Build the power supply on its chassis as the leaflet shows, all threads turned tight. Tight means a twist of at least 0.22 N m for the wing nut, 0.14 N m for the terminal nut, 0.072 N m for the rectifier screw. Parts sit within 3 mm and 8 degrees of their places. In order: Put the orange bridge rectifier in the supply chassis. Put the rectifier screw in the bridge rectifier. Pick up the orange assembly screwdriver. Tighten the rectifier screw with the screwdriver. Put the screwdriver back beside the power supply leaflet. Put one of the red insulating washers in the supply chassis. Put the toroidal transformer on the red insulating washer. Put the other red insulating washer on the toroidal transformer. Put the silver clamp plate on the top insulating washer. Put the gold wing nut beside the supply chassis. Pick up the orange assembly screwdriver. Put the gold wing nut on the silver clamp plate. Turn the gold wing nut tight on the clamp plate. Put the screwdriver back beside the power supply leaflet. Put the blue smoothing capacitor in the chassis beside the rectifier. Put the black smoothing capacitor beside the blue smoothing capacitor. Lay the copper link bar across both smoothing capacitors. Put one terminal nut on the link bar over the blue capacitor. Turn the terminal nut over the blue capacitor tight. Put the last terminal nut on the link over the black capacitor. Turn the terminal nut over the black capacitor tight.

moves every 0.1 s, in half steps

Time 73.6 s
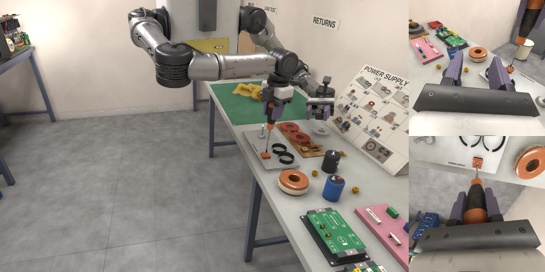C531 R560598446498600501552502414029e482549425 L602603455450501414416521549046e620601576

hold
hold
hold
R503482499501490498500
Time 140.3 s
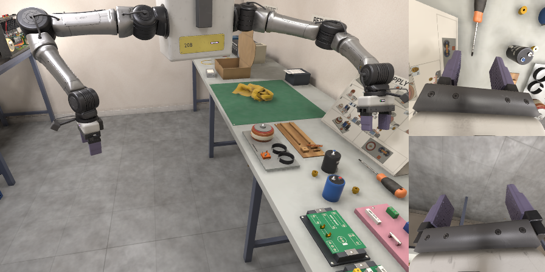C531 R398632449493600495440500580094e355535496 L647608438506591458401500486053e636549537

hold
B501500500
B510498500
B525495500
B540492500
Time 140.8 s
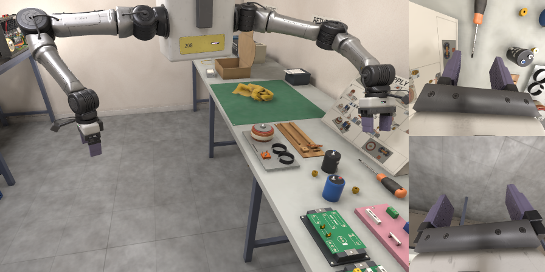C531 R399633446493600495440500580094e356535491 L648609435506591459401500486053e637549533

B546490499
B542491499
B529494500
hold
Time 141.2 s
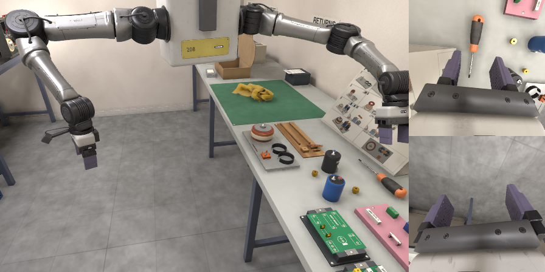C531 R402632428494600495440500580094e359535475 L651608416506591458401500486053e639549516

hold
hold
hold
hold
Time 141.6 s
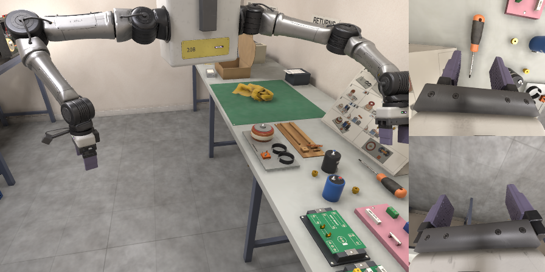C531 R402632428493600495440500580094e359535475 L651608417506591459401500486053e639549516

hold
hold
L500518500
L500540500
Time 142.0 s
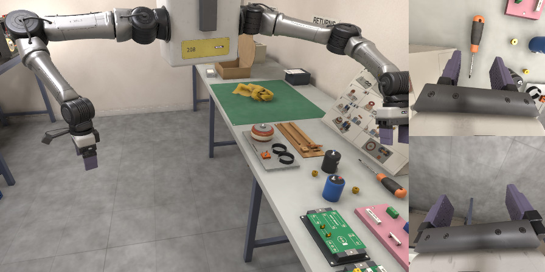C531 R402632428493600495440500580094e359535475 L651609417506591458401500486053e639550516

L497568501
L498580499
L500578500
L500562500
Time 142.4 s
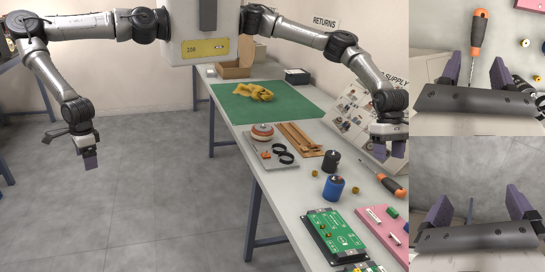C531 R402632428493600495440500580094e359535475 L650624417506591459401500486053e637557513

L502544501
L500532500
L500516500
hold
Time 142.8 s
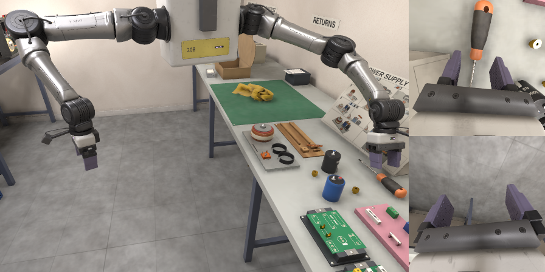C531 R402632428493600495440500580094e359535475 L650631417506591458401500486053e635561512

hold
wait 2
L502516492
L503532484
L501542478500502500500
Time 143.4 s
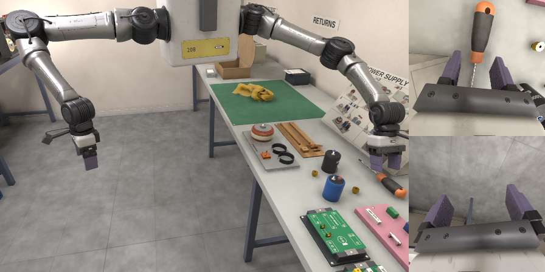C531 R402632428493600495440500580094e359535475 L651634416506591459401500486053e633563509

L500538480
L502530486
L502522490
L501512494
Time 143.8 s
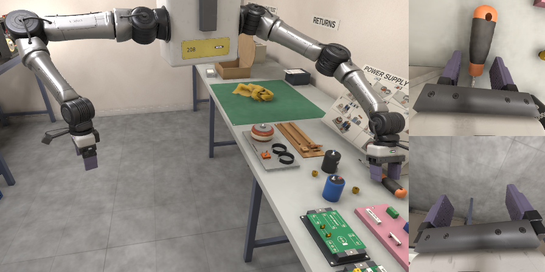C531 R402632428493600495440500580094e359535475 L651641412505591458401500487053e628567504

hold
hold
L500500500500500500462
hold
L500500500
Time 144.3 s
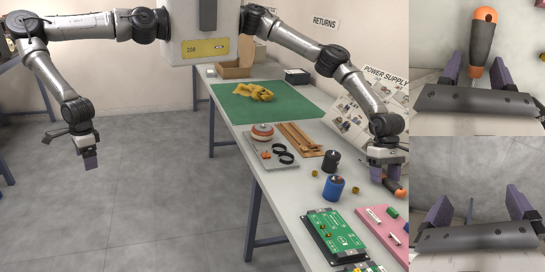C531 R402632428493600495440500580094e359535475 L651641412505591458401500487053e628568504

hold
hold
hold
hold
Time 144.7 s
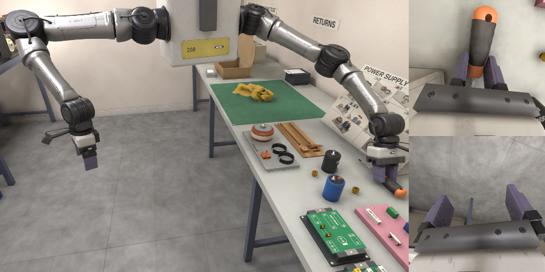C531 R402632428493600495440500580094e359535475 L651641412505591458401500487029e628568504

hold
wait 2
R526494501500488500460 L500480500
R555486501503474499460 L497456501497502501500
R592476501505454498460 L487424505486510502500
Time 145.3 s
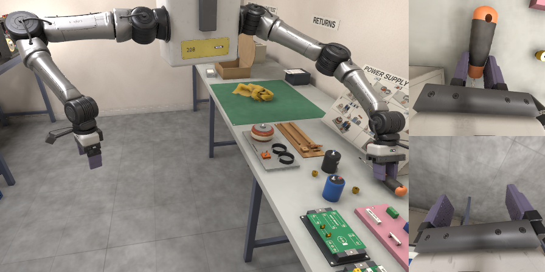C531 R407631429494600495433500575094e359537473 L650638412505591458401500487029e630565505

R614468503508438497500 L468408512475522506500
R628466505509422495460 L437408526460536510500
R632466507507410494466 L410416535448544511500
R633464505506402492500 L394430543439546511500
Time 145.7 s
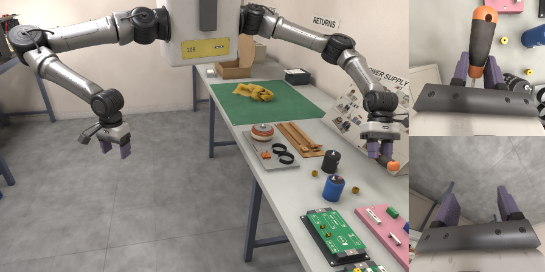C531 R432624429499600498405499531063e365546463 L639620417489577437401494510029e640560524

R628466505506398492500 L388442545434546509500
R610470501504406491500e557540434 L401456542438538506500
R593474504502418492500 L414464537445530505500
R582476503500424491500 L419470535448526502500e479576563
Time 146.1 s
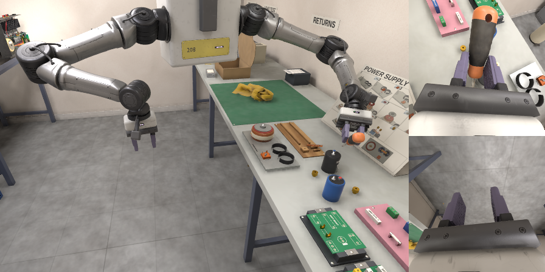C531 R455618430504600502406504466047e376555450 L619610425466544417407500538029e642568542

R589476504501416489500 L411470540446524501500e466592563
R596476503499408488500 L405470546444522502500e450604565
R603472502497400488500 L413474543450516503500e443600555
R609470503494394484500 L429480538462512502500e444586544
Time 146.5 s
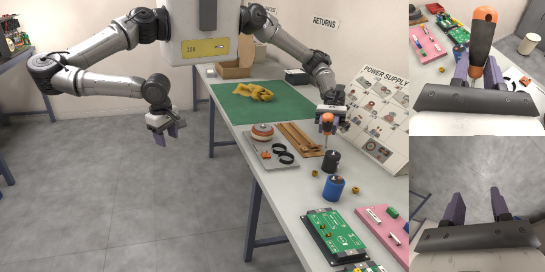C531 R475612430509599505446510416047e390560438 L601604434453513413414515549029e634586554

R611470504493392481500 L448490526475508502500e455564530
R611470504491390481500 L465500519485504499500e466544520
R609470503489390481500 L480504510491502500500
R611470504488390479500
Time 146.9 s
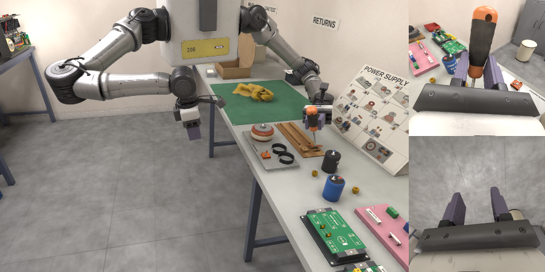C531 R497606431516598510522506403047e408562428 L593603439449501414416522550029e627596559

R613470504486392478500
R613468504484392477500
R614468503481392475500
R615468503481392474500
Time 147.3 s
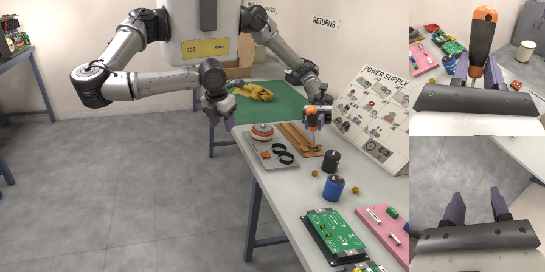C531 R521600432522596514583489446047e429562421 L593603439449501414416522550029e626597559

R622466504480392473500
R626464504476394471500
R628464505474398470500
R628464505474402470500
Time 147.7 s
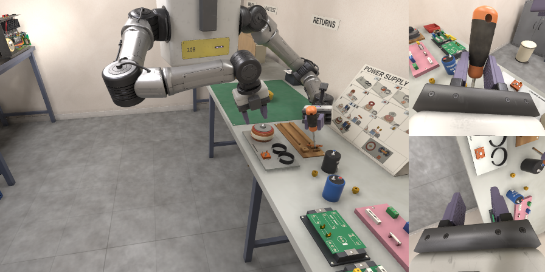C531 R546593432529594518593468519047e452559419 L593603438449501414416522550029e626597559

R631464504475408473500
R633462503475416473500
R620466503480430477500
R602472504483446481500
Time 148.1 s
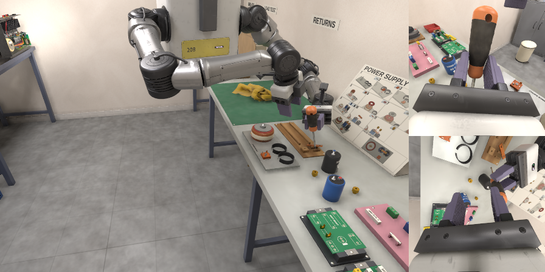C531 R573585433534592522558461572047e476554423 L593603438449501414416522550029e626597559

R575480500488464488500
R551486500493478492500
R527492499495490496500
hold
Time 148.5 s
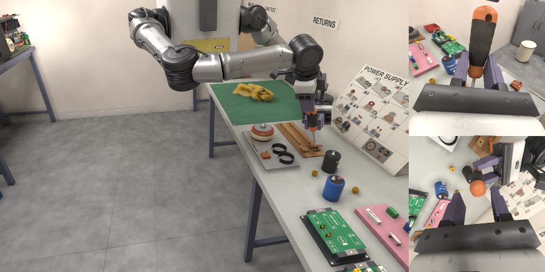C531 R585582434535591523540463584047e487551427 L593603438449501414416522550029e626597559

hold
hold
hold
R509524504
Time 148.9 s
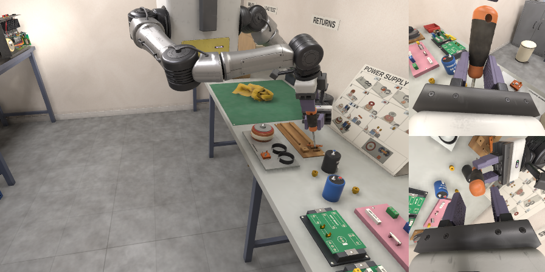C531 R585582434536591522540463584047e487551427 L593603439449501414416521550029e626597559

R517548510498500499500
R525566516
R525564516
R521552512
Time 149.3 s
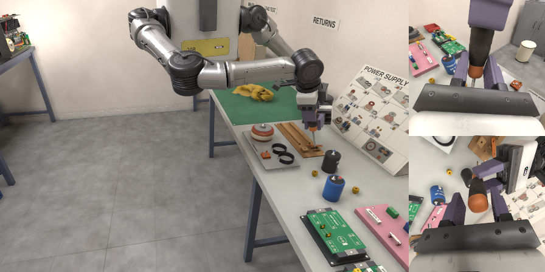C531 R589593436536591522540464584047e491557430 L593603439449501414416521550029e626597559

R514534509
R505518503
hold
R500500500
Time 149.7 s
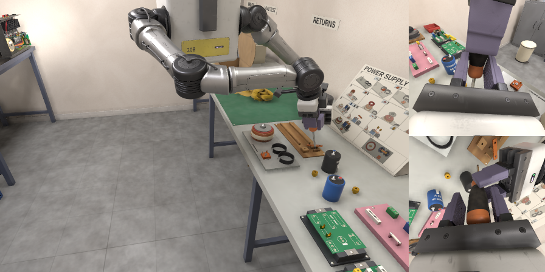C531 R591598437536591522540464584047e493559432 L593603439449501414416521550029e626597559

R500498500500500500460
R500498500500500500460
R500500500500500500460
hold
R500500500
R500498500500500500462
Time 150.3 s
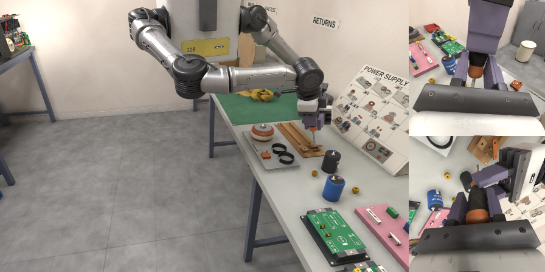C531 R591598438536591522540464584030e493559432 L593603438449501414416521550029e626597559

hold
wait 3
L499500502500500500517
hold
R501500498500500500500
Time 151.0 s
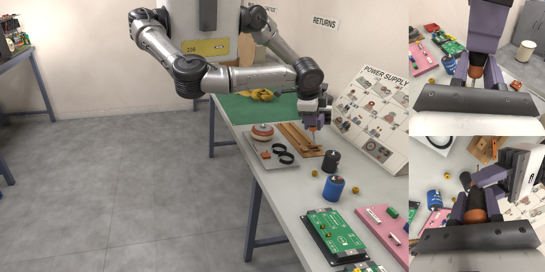C531 R591598437536591522540464584029e493559432 L592603438449501414416521550030e626597559

R501500498
L502500501
hold
L507500512
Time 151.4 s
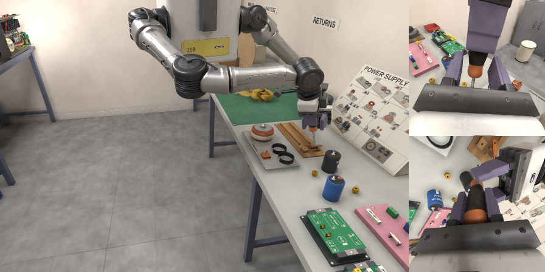C531 R591598437536591522540464584029e493559432 L593603439449501414416521550046e626597559

L518500533
L530500554
L537500566
L537500562
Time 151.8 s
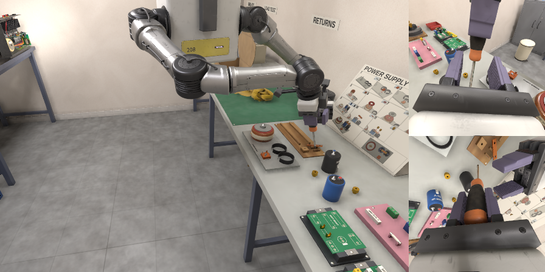C531 R591598437536591522540464584029e493559432 L599603450449501414416521550046e627595569

L527498546
L517498526
L506500510
hold
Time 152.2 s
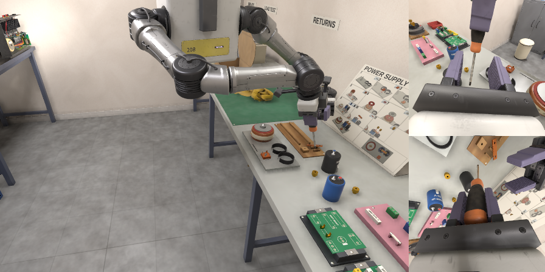C531 R591598437536591522540464584029e493559432 L602603455449501414416521550046e626593576

hold
hold
hold
R500476500
R496450498502502501500
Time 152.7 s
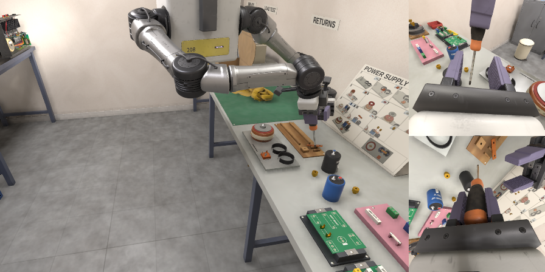C531 R591595437536591522540464584029e493559431 L602603455449501414416521550046e626593576

R482422496505518504500
R460414492508536511500 L498498499502500501540
R428428484517564517500 L496494500511496501540
R410454480521580521500 L493488501522492501540
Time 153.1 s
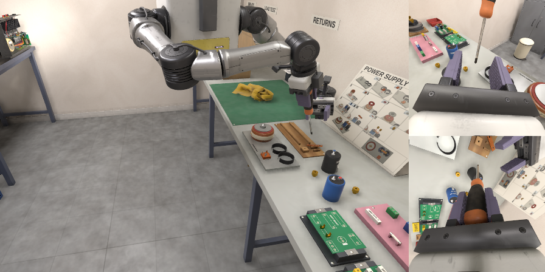C531 R580580435535592518568462563029e486550426 L602602455451505413415519549054e628591576

R425478485517568517500 L495488502522492499540
R457490493510542511500 L496492503520492500536
R475498497507528508500 L497496501517494501500
R478498494506524505500 L497496501514494502500
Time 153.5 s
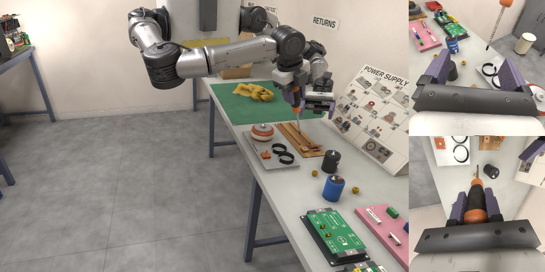C531 R571578434533593514586464536029e476548422 L601601455455517412412511547090e636578574

R478498494505524504500 L496494500514494502500
R478498494505524504500 L497494501515494501500
R478496496505524504500 L497494501515494501500
R478496496505524504500 L499494502515494501500
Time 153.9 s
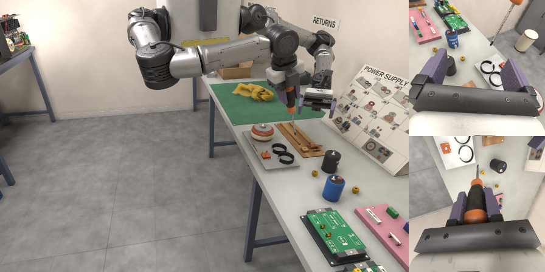C531 R567577433532594512592466519029e472548420 L600600455459525412410506544094e642566571

R478496494505522504500 L496496500514494502500
R484498497505520504500 L497496501513494501500
R486498496505518503500 L499498502513492500500
R486498498504518502500 L501498503513492500500
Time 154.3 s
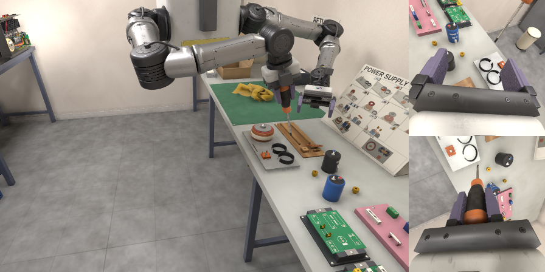C531 R563577432531594511595468505029e469548419 L600599455464533413408501539094e646554566

R484498497503518504500 L501498503513494501500
R486498498503518504500 L501500503513494501500
R486498498504518502500 L499498502513494501500
R485498495504518502500 L497496501512492499500
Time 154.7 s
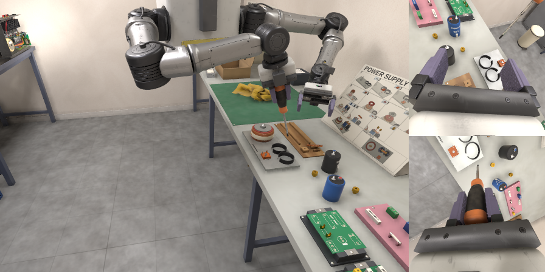C531 R560576431531595508595470492029e466547419 L600598456467540415406497535094e648546562

R485498495503518504500 L497498501512492499500
R486496498505518504500 L497498501513494501500
R486496498504518502500 L499498502513494501500e502480490
R478496496505528503500 L499494502518488500500e501482487
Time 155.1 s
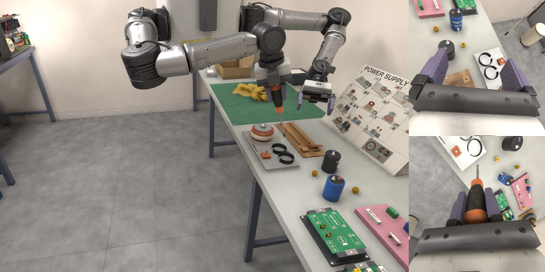C531 R557576431530595507593472478029e464547418 L600598456472548417404494529094e648541559

R460496492508550506500 L496492503530478501500
R446496488512570508500 L494488504541470502500e500460462
R434494485514584507500 L495486506548460501500e502464454
R425494485516594508500 L493486510555452500500
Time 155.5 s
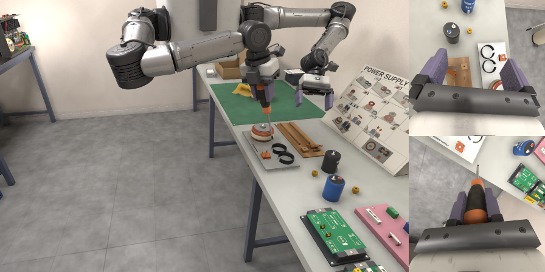C531 R545575428527596501571480433029e455547417 L599595457490571430401489503094e648534553

R419494484515602505500 L490480513555448497500
R418494481514606502500 L490476513549450494500
R415494482513606500500 L490476511538456494500
R413496483513606500500 L492478507527466495500
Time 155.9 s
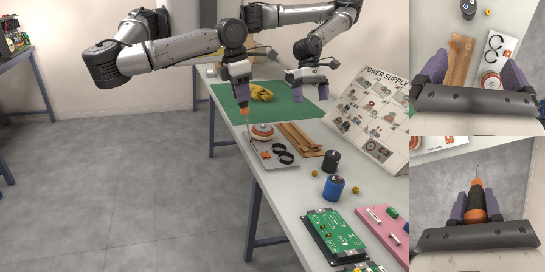C531 R528574425523597491506490401029e440546417 L597591460512589456405497468094e646525537

R406496480512606497500 L496486505515480496500
R399496479510604494500 L497494501
R405500482508592493500
R415502484505574494500
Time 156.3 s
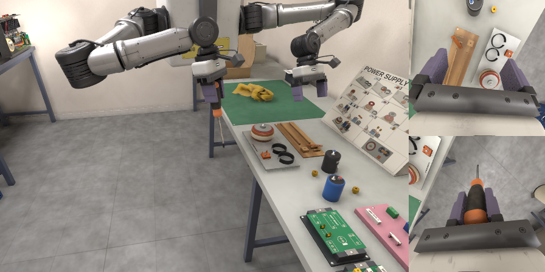C531 R508573421519597483441498419029e422547419 L596589460516591461407500463094e645523533

R435504487504552495500
R456506490502532496500
R478506496501516498500
R492504498
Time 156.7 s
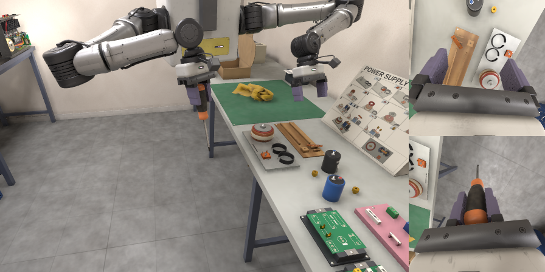C531 R500574420517597481426500433029e413548423 L596589460516591461407500463094e645523533

hold
hold
hold
B499500496
B498500490
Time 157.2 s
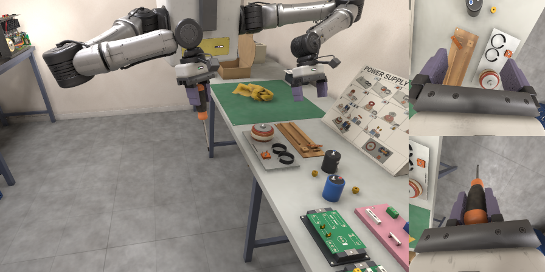C531 R499575420517597481425500434029e412548423 L596589460515591460407500464094e645523532

L500500500 B497501483
B496501477
B495501471
B494501464
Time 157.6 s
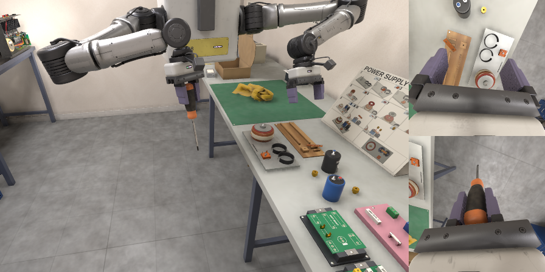C531 R490575422516597480421500439029e405548430 L589589455512591459405500470094e644523525

B493501458
B492501452
B491501447
B489500442
